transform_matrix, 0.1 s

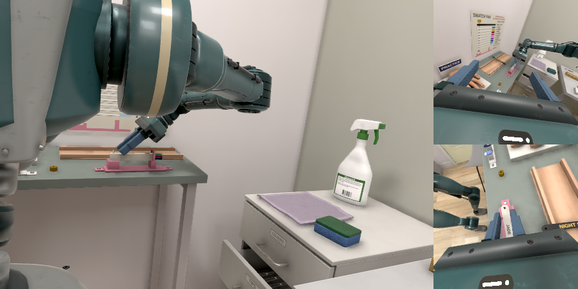R 515 -230 61, -8 72 -69, 99 11 0, 21. L 416 115 272, 53 -83 -18, -84 -54 4, 110. Camera -452 -138 318, 91 -34 -22, -32 -94 13
right matrix: -0.076 0.994 -0.079 0.515 0.681 0.110 0.724 -0.230 0.728 0.001 -0.685 0.061; gripper: 0.021
left matrix: 0.132 -0.840 0.527 0.416 -0.134 -0.542 -0.830 0.115 0.982 0.039 -0.184 0.272; gripper: 0.110

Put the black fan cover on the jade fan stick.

right matrix: -0.052 0.997 -0.054 0.517 0.683 0.075 0.726 -0.230 0.728 0.001 -0.685 0.072; gripper: 0.029
